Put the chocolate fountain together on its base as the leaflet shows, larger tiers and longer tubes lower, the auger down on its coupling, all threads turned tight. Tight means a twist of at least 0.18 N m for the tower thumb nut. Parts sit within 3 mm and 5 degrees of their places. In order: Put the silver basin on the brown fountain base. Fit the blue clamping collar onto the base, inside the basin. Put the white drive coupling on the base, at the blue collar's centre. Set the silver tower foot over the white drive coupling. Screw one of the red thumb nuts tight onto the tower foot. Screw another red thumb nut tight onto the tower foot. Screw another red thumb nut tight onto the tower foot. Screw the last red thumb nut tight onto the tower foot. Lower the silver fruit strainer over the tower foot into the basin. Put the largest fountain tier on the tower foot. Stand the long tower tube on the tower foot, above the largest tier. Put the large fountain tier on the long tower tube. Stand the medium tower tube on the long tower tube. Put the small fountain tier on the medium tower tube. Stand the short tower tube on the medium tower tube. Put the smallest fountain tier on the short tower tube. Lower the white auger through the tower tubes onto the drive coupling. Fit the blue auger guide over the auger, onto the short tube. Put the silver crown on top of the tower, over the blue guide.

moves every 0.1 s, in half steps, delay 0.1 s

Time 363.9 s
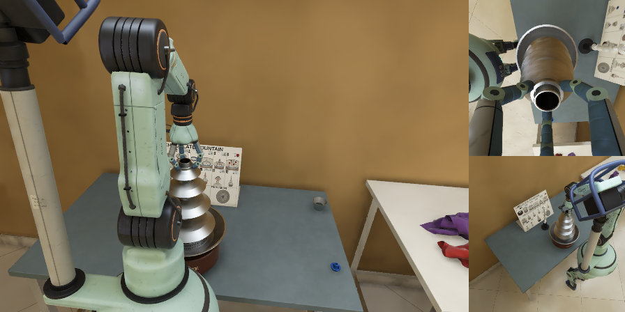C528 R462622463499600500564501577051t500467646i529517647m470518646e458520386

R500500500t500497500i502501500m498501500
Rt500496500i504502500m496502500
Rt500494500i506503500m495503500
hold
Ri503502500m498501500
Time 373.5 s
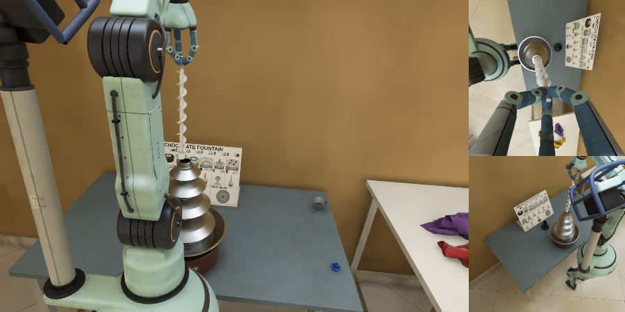C528 R463537462498599516564488576002t500492645i508505646m492505646e457519378

R503502500
R504502499
R504502499
R503502500
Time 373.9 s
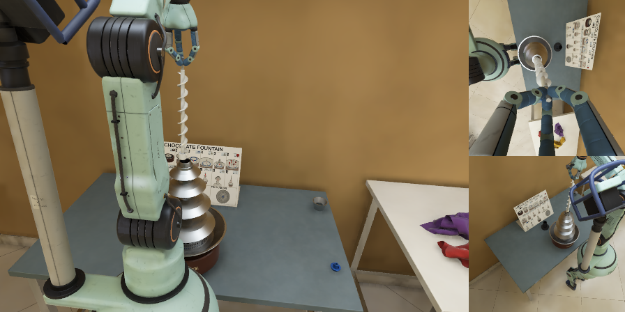C528 R464537462498599516564488576002t500492645i508505646m492505646e457519377

R501504501
R500508500
R500510500
R500510500
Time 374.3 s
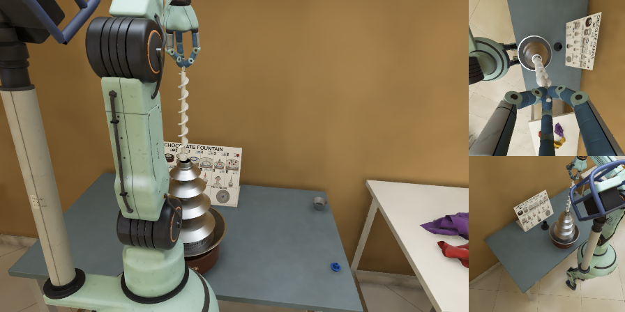C528 R465539462498599516564488576002t500492645i508505646m492505646e457519377

R500510500
R500510500
R500500500t500517490i473489480
hold
